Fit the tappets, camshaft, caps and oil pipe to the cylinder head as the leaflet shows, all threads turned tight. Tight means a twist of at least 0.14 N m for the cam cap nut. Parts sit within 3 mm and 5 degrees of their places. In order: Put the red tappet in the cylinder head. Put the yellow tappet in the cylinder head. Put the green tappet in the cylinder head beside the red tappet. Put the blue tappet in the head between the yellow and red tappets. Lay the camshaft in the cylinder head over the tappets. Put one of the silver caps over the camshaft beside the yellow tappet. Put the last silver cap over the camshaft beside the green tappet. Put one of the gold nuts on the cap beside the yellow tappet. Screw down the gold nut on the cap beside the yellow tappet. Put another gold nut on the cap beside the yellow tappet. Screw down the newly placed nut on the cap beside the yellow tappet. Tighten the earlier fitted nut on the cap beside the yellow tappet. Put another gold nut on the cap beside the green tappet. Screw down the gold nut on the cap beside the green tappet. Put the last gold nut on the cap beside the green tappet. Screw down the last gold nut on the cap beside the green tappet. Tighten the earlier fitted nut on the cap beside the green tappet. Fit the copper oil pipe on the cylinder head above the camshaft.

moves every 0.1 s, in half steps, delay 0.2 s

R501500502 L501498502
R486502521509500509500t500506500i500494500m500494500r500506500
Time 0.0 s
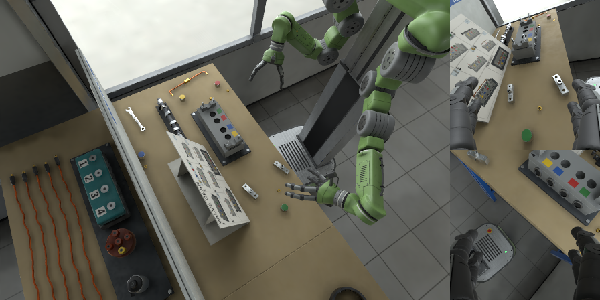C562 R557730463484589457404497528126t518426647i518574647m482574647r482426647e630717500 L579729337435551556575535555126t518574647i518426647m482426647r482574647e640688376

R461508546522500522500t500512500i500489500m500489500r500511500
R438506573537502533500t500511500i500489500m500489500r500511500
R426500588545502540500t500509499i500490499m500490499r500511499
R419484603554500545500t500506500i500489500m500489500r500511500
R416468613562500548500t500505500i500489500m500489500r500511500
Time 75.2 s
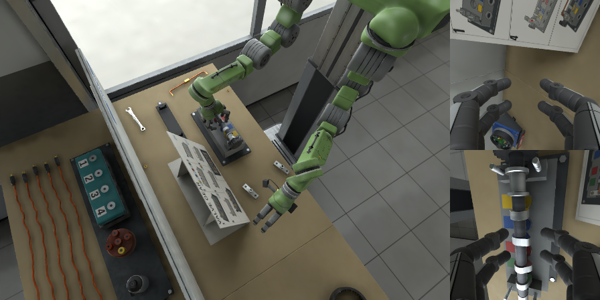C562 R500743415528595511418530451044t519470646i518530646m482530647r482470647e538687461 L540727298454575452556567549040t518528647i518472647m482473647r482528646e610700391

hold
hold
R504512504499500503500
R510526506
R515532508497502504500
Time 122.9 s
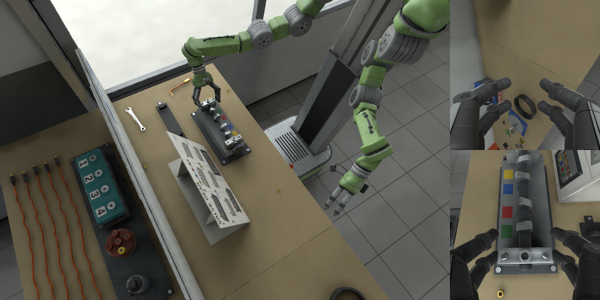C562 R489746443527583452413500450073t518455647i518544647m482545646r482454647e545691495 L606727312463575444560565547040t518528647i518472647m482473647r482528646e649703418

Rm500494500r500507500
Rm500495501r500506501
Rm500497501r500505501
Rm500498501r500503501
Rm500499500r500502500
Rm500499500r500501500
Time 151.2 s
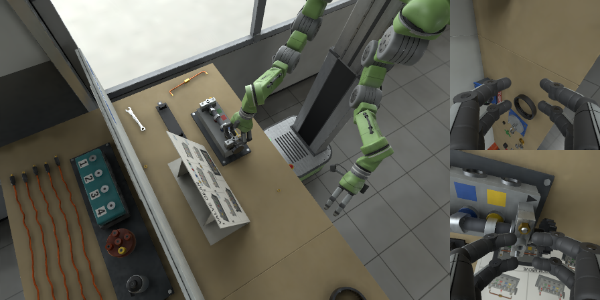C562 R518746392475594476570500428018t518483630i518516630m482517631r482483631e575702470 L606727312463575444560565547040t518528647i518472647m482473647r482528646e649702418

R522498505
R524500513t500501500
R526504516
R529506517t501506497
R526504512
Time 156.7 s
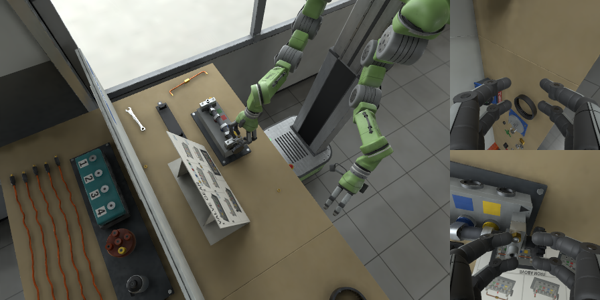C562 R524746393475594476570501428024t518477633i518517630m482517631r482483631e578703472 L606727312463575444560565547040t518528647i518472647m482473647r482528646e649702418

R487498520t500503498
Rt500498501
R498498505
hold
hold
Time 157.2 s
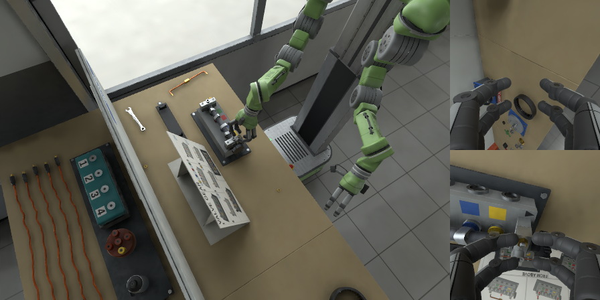C562 R523746396475594476570500429016t518485630i518517630m482517631r482483631e579705475 L606727312463575445560565548040t518528647i518472647m482473647r482528646e650702418

hold
R492500506
R486500512
R481498507
R481498498
R479498495
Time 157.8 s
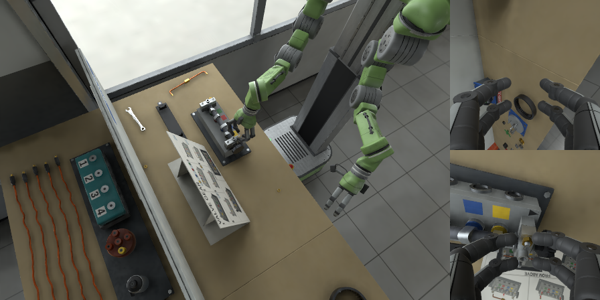C562 R521746397475594476570500428017t518483630i518517630m482517631r482483631e578705475 L606727312463575445560565547040t518528647i518472647m482473647r482528646e649702418

R477498494
R479500493i500495499
R482502491i500494499
R505502482i500493498
R528500475
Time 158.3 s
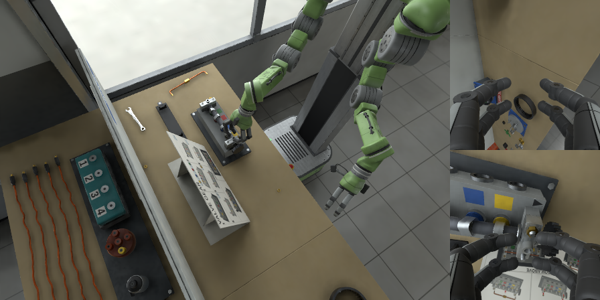C562 R517746395475594476570500428022t518483630i518521631m482517631r482483631e575703472 L606727312463575445560565548040t518528647i518472647m482473647r482528646e649702418

R535498485i500499500
R530496501i500502500
R523498511i500502501
R524502513
R526504512t500505498
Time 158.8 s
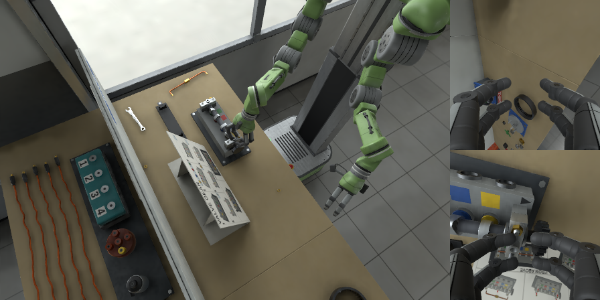C562 R521746391475594476570500428020t518479632i518516630m482517631r482483631e577702471 L606727312463575445560565547040t518528647i518472647m482473647r482528646e649702418

R522504509t500507497
R501504520t500508497
R478500529t501509496
R469498522t500503499
R472500507t500499501
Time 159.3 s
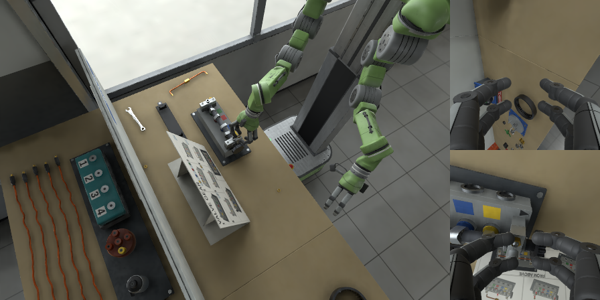C562 R524746394475594476570500429018t518483631i518517631m482517631r482483631e579704474 L606727312463575444560565547040t518528647i518472647m482473647r482528646e649702418

R479500497t500497501
R479498495i500498499
R479500495
R483502493i500495498
R497502490i500494498
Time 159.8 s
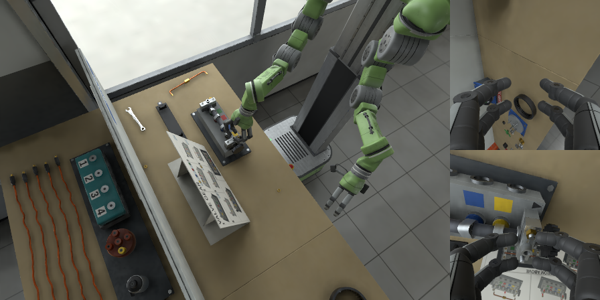C562 R518746395476594476570500428021t519484630i518521632m482517631r482483631e576703473 L606727312463575444560565547040t518528647i518472647m482473647r482528646e650702418

R513500485i500495499
R517498489i500498500
Ri500501500
Ri500502501
hold
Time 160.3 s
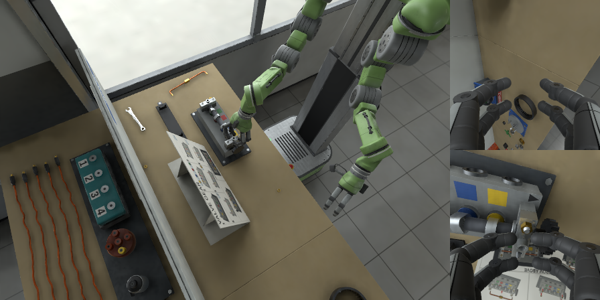C562 R517746392475594476570500428016t519483630i518515630m482517631r482483631e575701470 L606727312463575445560565547040t518528647i518472647m482473647r482528646e649702418

Li500499500m500499500
Lt500507502i500493502m500493502r500507502
Lt500522504i500478503m500478504r500522504
Lt500537502i500464501m500467502r500532502
Lt500537498i500465499m500465499r500538498
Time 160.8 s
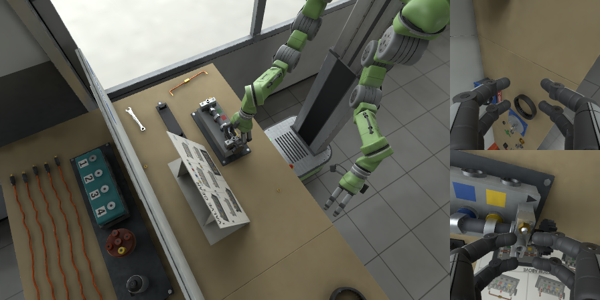C562 R518746392475594476570500428018t519483630i518517631m482517631r482483631e575702470 L606727312463575445560565547047t518532648i518469648m482469648r482531648e649702418

Lt500522497i500473496m500472496r500528496
Lt500513497r500516497
Lt500506498
hold
R501494502 L500500504499502498500t500494500i500503500m500502500r500497500
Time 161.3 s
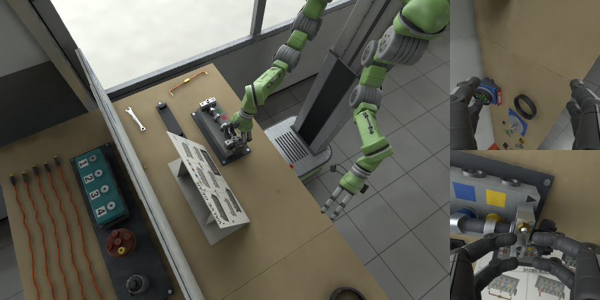C562 R518746392475594476570500428018t519483630i518517631m482517631r482483631e575702470 L606727312463575444560565547126t518573647i518428647m482427647r482573647e649702418

R501476502 L490506512498508492500t500486500i500509500m500508500r500491500
R499458507 L478516520497516486500i500512500m500512500r500488500
R492452533500502504500 L463528529495528476500t500490500i500511500m500511500r500489500
R483458564502502508500 L454538538496536469500t500494500i500511500m500510500r500489500
R473472594501502511500 L446542545496542464500t500495500i500511500m500511500r500489500
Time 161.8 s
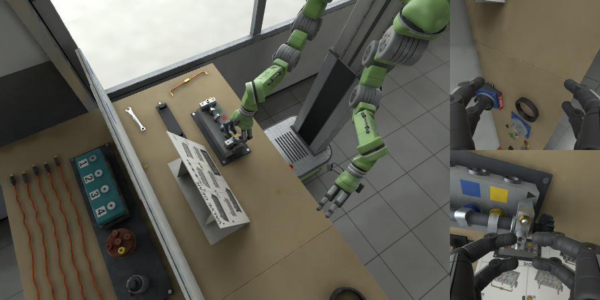C562 R518741392475594476570500428018t519483630i518517631m482517631r482483631e575700470 L603730314464577446568561542109t518562647i518437647m482436647r482563647e649703418

R468482610502502513500 L444546548496546464500t500496500i500511500m500511500r500489500
R466488615503502514500 L444546548496548464500t500495500i500511500m500510500r500489500
R466488615503502514500 L444548548497548466500t500493500i500511495m500511497r500489496
R468490614503502514500 L442548545497548468500t500492500i500512491m500511493r500489492
R468490614503502514500 L444548544497550468500t500492499i500512485m500512488r500488486
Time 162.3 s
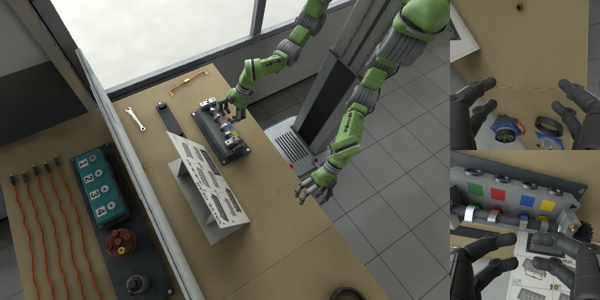C562 R510735417465591477568508427018t519483630i518517631m482517631r482483631e579706484 L589742325471585456593535507085t518554647i518453647m482451647r482547647e647704418

R468488614503502514500 L444546545500552469500t500492496i500511488m500512486r500489487
R466488615504504513500 L444546545501552470500t500491492i500510492m500511490r500489491
R466488615504504513500 L446546545501548475500t500491489i500510497m500510495r500490496
R468488614503502514500 L452544539503542479500t500488487i500506499m500510498r500494499
R468490614503502514500 L468540525502530486500t500489491i500505500m500505500r500495500
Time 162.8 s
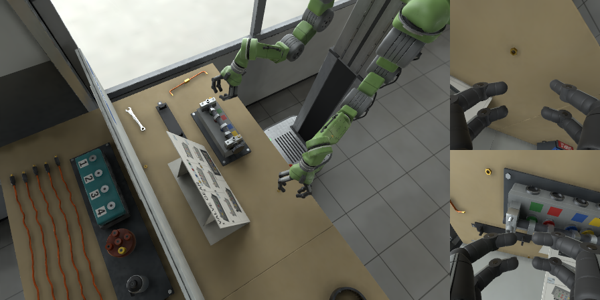C562 R499731449452586480565518426018t519483630i518517631m482517631r482483631e586712501 L572756338480592468591506460049t518538639i518473631m482472631r482527631e639706413

R469490614503504514500 L482536509501516493500t500492495i500505500m500505500r500495500
R468488612503504514500 L495524503t500494499m500503500
R468488612503502514500 Lt500495500
R468488607503502514500 L503498501t500493500i500501500
R473490598503502514500 Lt500496499i500503499m500503499r500497499
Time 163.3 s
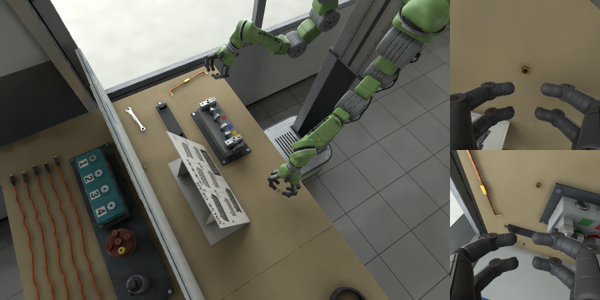C562 R491729475443580481561526425018t519483630i518517631m482517631r482483631e591714508 L567764341482594471585500447030t518526631i518480630m482479631r482521631e635707411

R478492578502502513500 Lt500499500i500500501m500501500r500499500
R485494555502502508500 Lt500500499i500503499m500503499r500497499
R492496529 Lt500499500i500499500m500499500r500501500
R500498509501502502500 Li500499500
R503498501 Lt500499501
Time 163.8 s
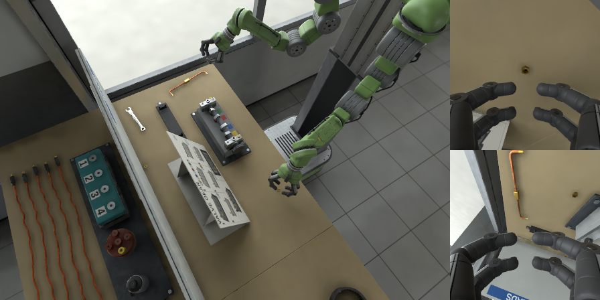C562 R484727496436574483558533425018t519483630i518517631m482517631r482483631e593715511 L568763341482594471585500447024t518521630i518482630m482482630r482518630e636707411

hold
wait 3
R502500499
hold
hold
hold
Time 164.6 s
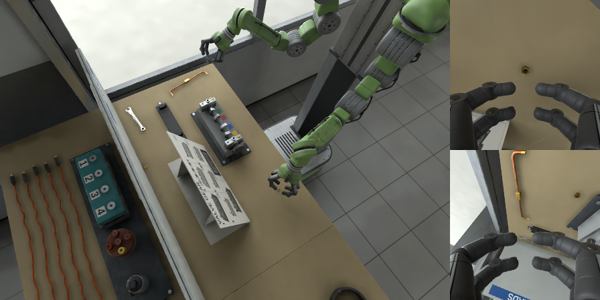C562 R484727496435574483557533425018t519483630i518517631m482517631r482483631e593716511 L568764341482594471585500447024t518520631i518480630m482480630r482520630e636707411

L499518498500498500500
L498536496500494500500
L499548494500492500500
L498548492498494501500
L499538494
L501526497500498500500
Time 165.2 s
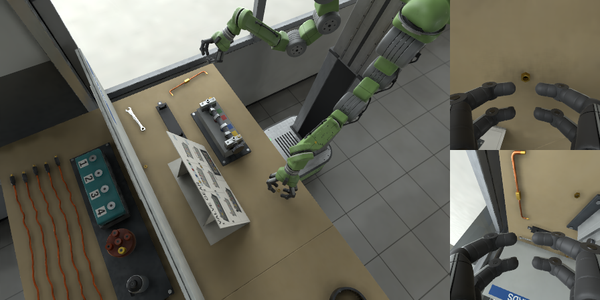C562 R484727496435574483557533425018t519483630i518517631m482517631r482483631e593716511 L567771340483594471587500451024t518520631i518480630m482480630r482520630e635708411

L502512499
hold
hold
Li500499501
Lt500497501i500502501m500502501r500498501
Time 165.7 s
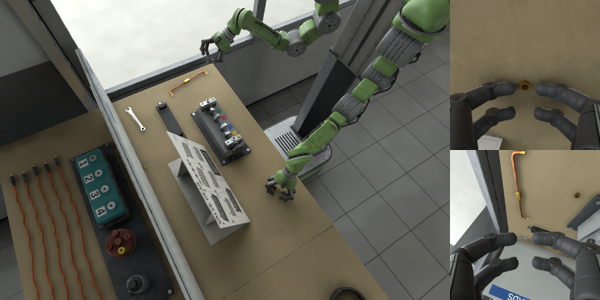C562 R484727496435574483557533425018t519483630i518517631m482517631r482483631e593716511 L567775339484594470588500452023t518520630i518481630m482480630r482520630e634709410

Lt500495501i500504501m500505501r500496501
Lm500505500r500495500
Li500505501m500505500r500495500
Lt500498500i500505500m500506499r500495499
Lt500498500i500505500m500505500r500495500
Lt500497500i500505500m500505500r500495500
Lt500502500i500499500m500505500r500495500
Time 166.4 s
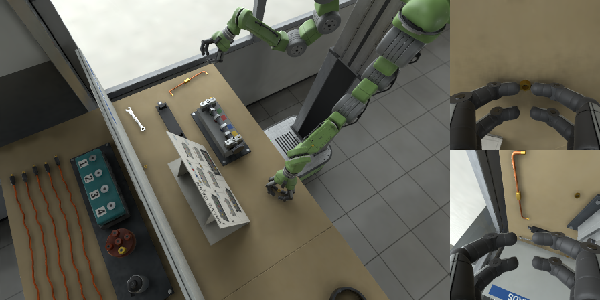C562 R484727496435574483557533425018t519483630i518517631m482517631r482483631e593716511 L567775339484594470588500452012t518514630i518486630m482486631r482514631e633709410

Lm500505500r500495500
Lm500505500r500495500
Lt500499500i500501500m500501499r500499499
Lt500497500i500504499m500503497r500497497
Li500505499m500504497r500496497
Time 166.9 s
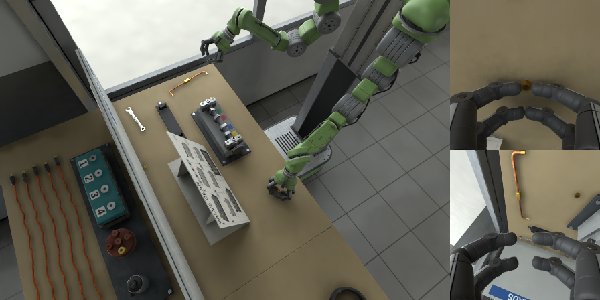C562 R484727496435574483557533425018t519483630i518517631m482517631r482483631e593716511 L567776339484594470588500452010t518514629i518488629m482493630r482507630e633709410

Lt500497500
Lt500497499i500505498m500504498
Lr500496498
Lt500497499m500504498
L501500502
L501494502
L501484502
L501468502i500504499r500497499
L499454503t500498499i500503499m500502499r500498499
L485438514500502500500
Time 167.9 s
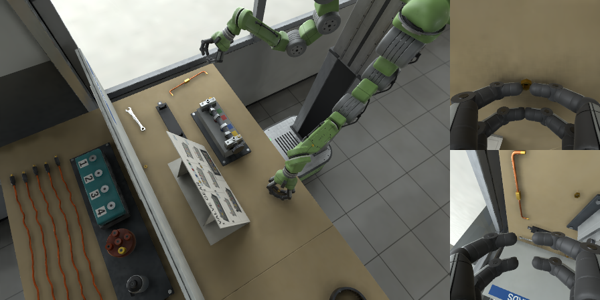C562 R484727496435574483557533425018t519483630i518517631m482517631r482483631e593716511 L566774339484594470588500452008t518513630i518489630m482494630r482506630e634708410

L468426529500504500500t500498500
L452420539500506500500
L446418545500506500500
L441420547500508500500t500497499i500504499m500504499r500496499
L437426554502508499500t500497498i500505498
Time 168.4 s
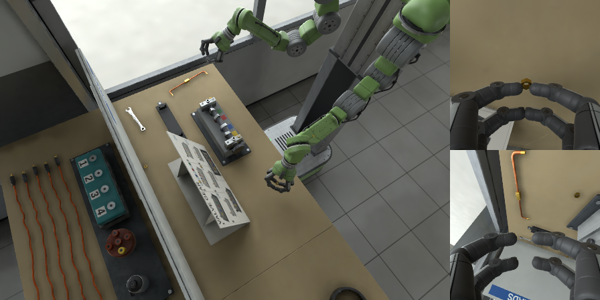C562 R484727496435574483557533425018t519483630i518517631m482517631r482483631e593716511 L561759344483594471586500450008t518513630i518489630m482494630r482507630e632704411

L434436555502508499500i500504498
L429442560500508500500i500504498r500497498
L426452562500508500500m500503498
L421462566501508502500
L419476567503510501500
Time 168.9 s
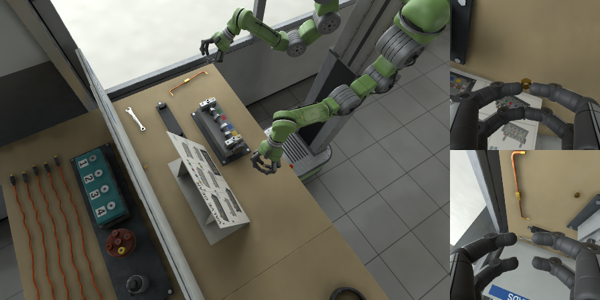C562 R484727496435574483557533425018t519483630i518517631m482517631r482483631e593716511 L543741358481594472583500444007t518512631i518489630m482494631r482506630e622697411

L420486569500510500500
L418494570500510500500
L418504570501510502500
L425510564501510502500
L435518554501508502500
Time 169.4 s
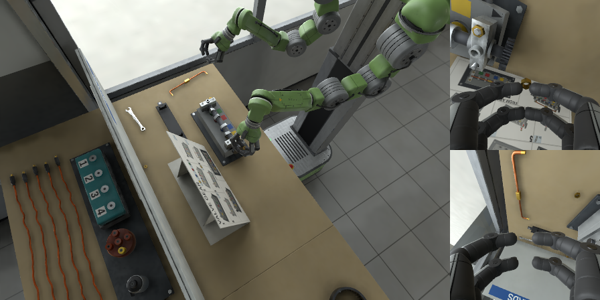C562 R484727496435574483557533425018t519483630i518517631m482517631r482483631e593716511 L522735375480594473578499438007t518512631i518489631m482494630r482507630e608690413

L460526536m500504498r500496498
L481530516t500496498i500505498
L497522504501502502500m500505498r500495498
Lt500497498i500504498m500503498r500497498
Lr500497499
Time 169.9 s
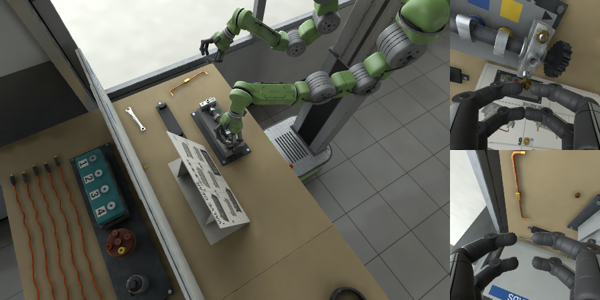C562 R484727496435574483557533425018t519483630i518517631m482517631r482483631e593716511 L507741387478594475575499434007t518512631i518489631m482494630r482506630e597687416

hold
Lt500498499
hold
hold
L504498498
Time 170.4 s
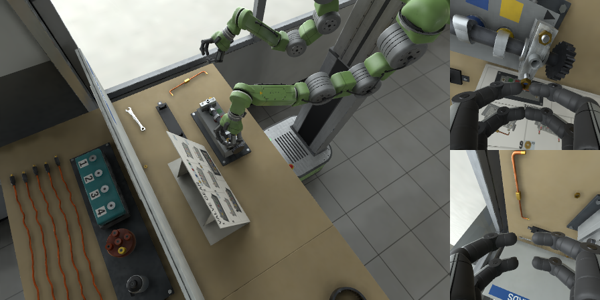C562 R484727496435574483557533425018t519483630i518517631m482517631r482483631e593716511 L507742387477594475574500433007t518512631i518489631m482494630r482507630e597688416

hold
hold
hold
L504502500
L504506498
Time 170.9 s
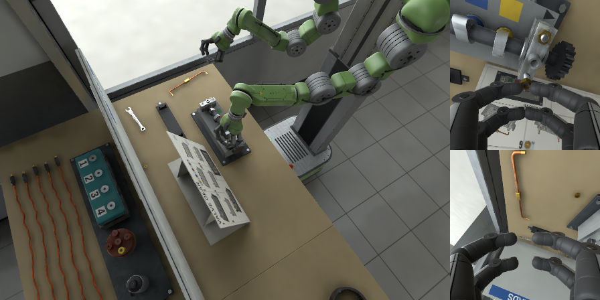C562 R484727496435574483557533425018t519483630i518517631m482517631r482483631e593716511 L507742386477594475574500433007t518512631i518489631m482494630r482507630e597688416

L504508498
L502506499
L503506501
L503506501
L504506498
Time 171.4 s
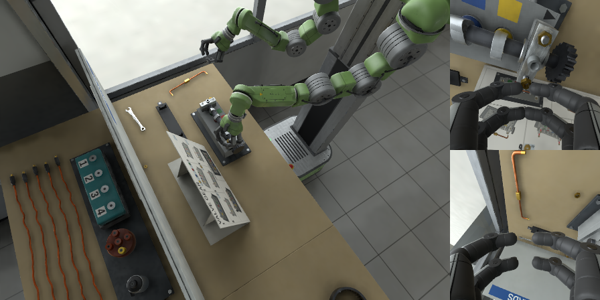C562 R484727496435574483557533425018t519483630i518517631m482517631r482483631e593716511 L507744386477594475574500433007t518512631i518489631m482494630r482507630e597688416

L502506499500502500500
L503504501498516501500
L501504502500530500500
L499504503500538500500
L499502503500540500500t500497499i500505498m500504498r500496498
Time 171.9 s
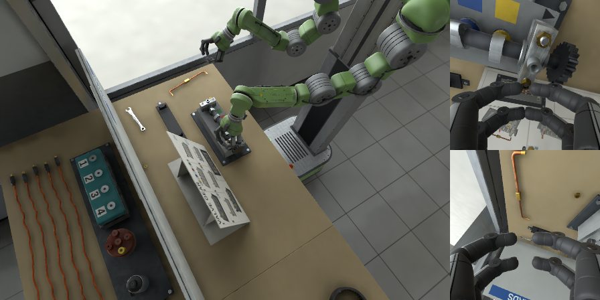C562 R484727496435574483557533425018t519483630i518517631m482517631r482483631e593716511 L507744387475594477567500426007t518512630i518489631m482494630r482507630e598690416

L502502504501540502500t500496498r500495497
L502502504501540502500i500506497m500505497
L502502504500540500500
L502502504500536500500
L501502502500524500500
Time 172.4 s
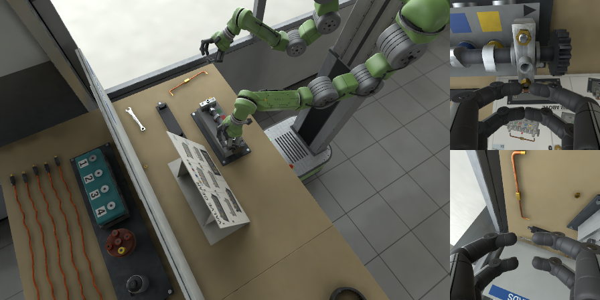C562 R484727496435574483557533425018t519483630i518517631m482517631r482483631e593716511 L506744388469594486541500409007t518512630i518489631m482494630r482506630e601691415

L503502501
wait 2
Lt500498499i500503499m500503499r500497499
Lt500500501i500501500m500501500r500499500
Lt500501500i500499500m500499500r500501500
Lt500502500i500498500m500498500r500502500
Lt500503500i500497500m500498499r500502499
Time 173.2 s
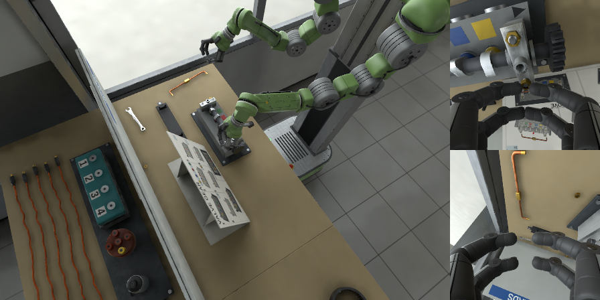C562 R484727496435574483557533425018t519483630i518517631m482517631r482483631e593716511 L506744389467594491528500404008t518512630i518489631m482494631r482507631e601692414

Lt500504500i500496500m500497499r500503499
Lt500505500i500494500m500491500r500508500
Lt500502500i500496500r500508501
Li500498500
hold
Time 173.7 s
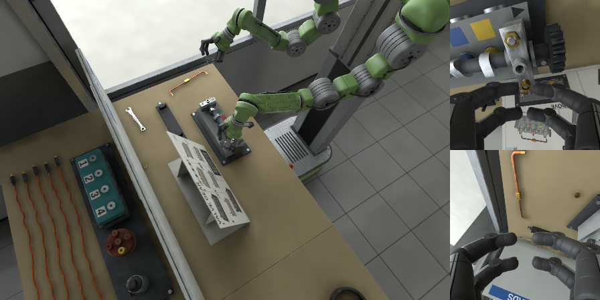C562 R484727496435574483557533425018t519483630i518517631m482517631r482483631e593716511 L506745389467594491528500404019t518518630i518483631m482486630r482514630e601692414

hold
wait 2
L509498500
L515498504
L515500508
L507500514
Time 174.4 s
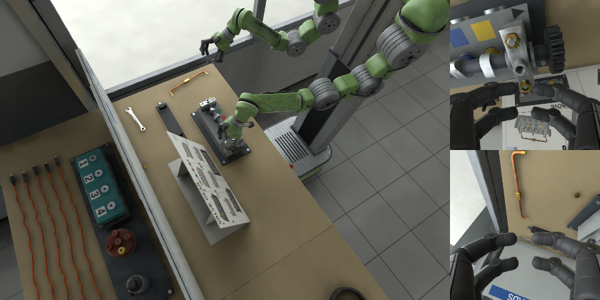C562 R484727496435574483557533425018t519483630i518517631m482517631r482483631e593716511 L507745389467594491528500404019t518517630i518482631m482483631r482516631e602692414

L495500512
L485498505
L480498501
L477498503t500498500
L479502506t500497500
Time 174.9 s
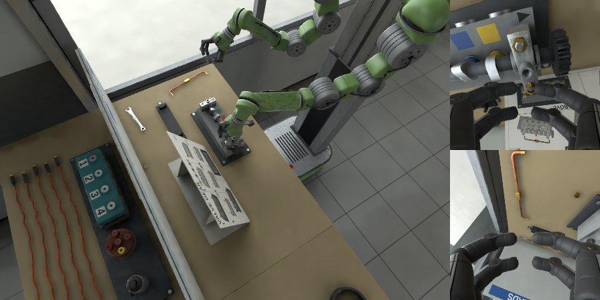C562 R484727496435574483557533425018t519483630i518517631m482517631r482483631e593716511 L506745391467594491528500404021t518519631i518482631m482483631r482516631e602692415

L483502506
L496502484t500495499
L512500461
L523500462t500499499
L527498482t500501500
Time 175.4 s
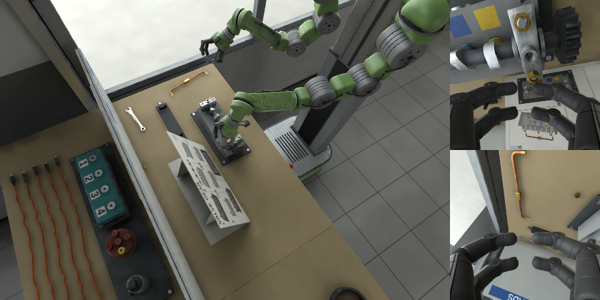C562 R484727496435574483557533425018t519483630i518517631m482517631r482483631e593716511 L503745387468594491527500404017t518515631i518482631m482483631r482516631e598690412

L525498496t500502500i500501500
L527502500
L528504502i500506498
L524504504i500507498
L512504519i500508497
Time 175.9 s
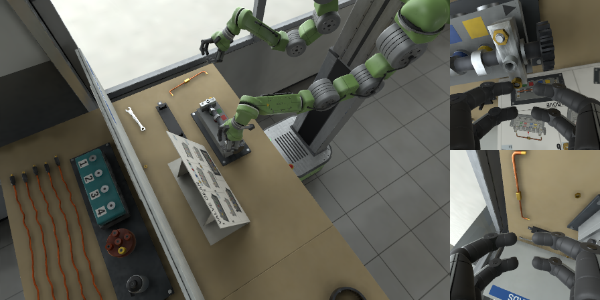C562 R484727496435574483557533425018t519483630i518517631m482517631r482483631e593716511 L507744386467594491528501404023t518517630i518478632m482483631r482516631e602692412

L495502531i500508497
L484500526i500504498
L479498512i500499500
L479498504i500498501
L478496504
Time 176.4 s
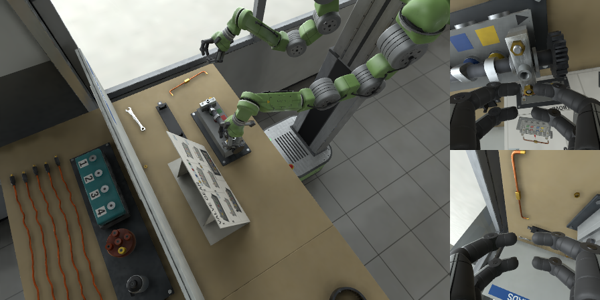C562 R484727496435574483557533425018t519483630i518517631m482517631r482483631e593716511 L507745390467594491528500404016t518518631i518485629m482483631r482516631e603693415

L479500508t500497500
L485502505t500496499
L498502483
L512500461t500496499
L522498462t500499500
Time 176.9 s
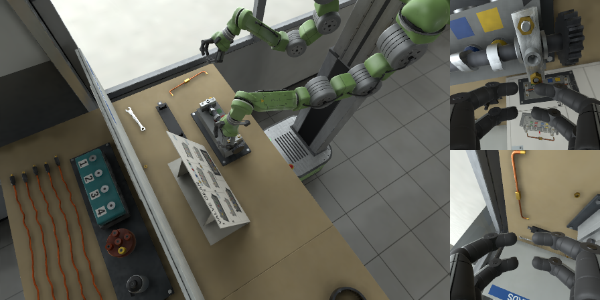C562 R484727496435574483557533425018t519483630i518517631m482517631r482483631e593716511 L502745391467594491527500404018t518518631i518484630m482483631r482516631e598690414

L525498483t500501500
L525498496
L528504502
L530506503
L527504505i500506498
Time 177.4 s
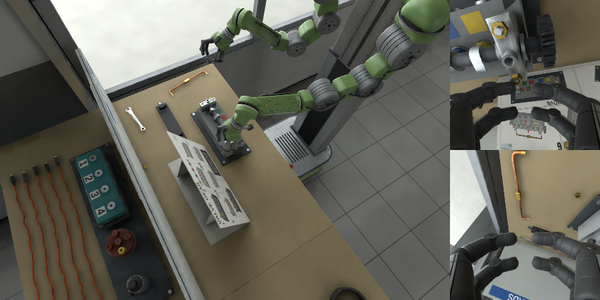C562 R484727496435574483557533425018t519483630i518517631m482517631r482483631e593716511 L505744386466594491528501404022t518517630i518479632m482483631r482516631e601691412

L513504518i500507498
L495502531i500508497
L482498527i500503499
L479498512i500499500
L479498504
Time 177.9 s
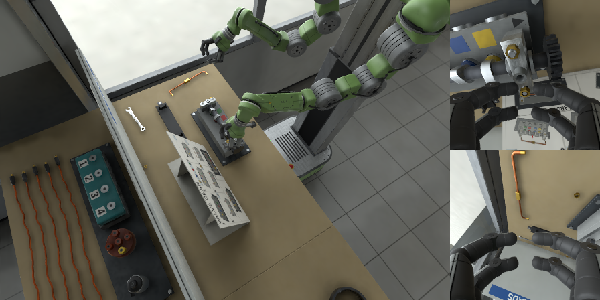C562 R484727496435574483557533425018t519483630i518517631m482517631r482483631e593716511 L508745390467594491528500404016t518517630i518485630m482483631r482516631e603693415

L479498504
L479500508t500497500
L485502505
L496502484t500496499
L512500461t500496499
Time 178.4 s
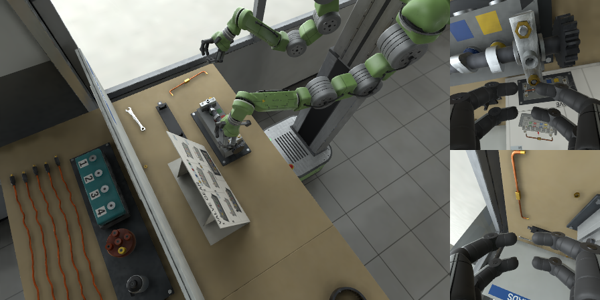C562 R484727496435574483557533425018t519483630i518517631m482517631r482483631e593716511 L503745391467594491527500404020t518519631i518483630m482483631r482516631e599690414

L522498462t500499499
L527498482t500501500
L525498496
L528504502
L530506503i500505498
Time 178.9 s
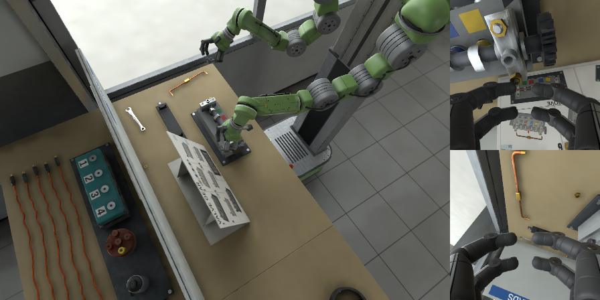C562 R484727496435574483557533425018t519483630i518517631m482517631r482483631e593716511 L505744385466594491528501404020t518516630i518480632m482483631r482516631e600691412

L527504505i500507498
L512504519i500508498
L495502531i500508497
L484498526i500503499
L479498512i500499500
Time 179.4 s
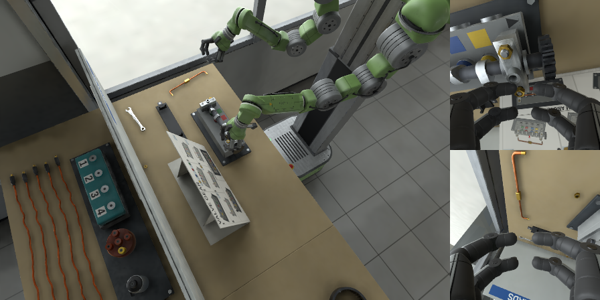C562 R484727496435574483557533425018t519483630i518517631m482517631r482483631e593716511 L509745389467594491528500404018t518517631i518483631m482483631r482516631e604693413

L478498504i500498501
L478498504
L479500508
L484502508t500496499
L494502492t500495499
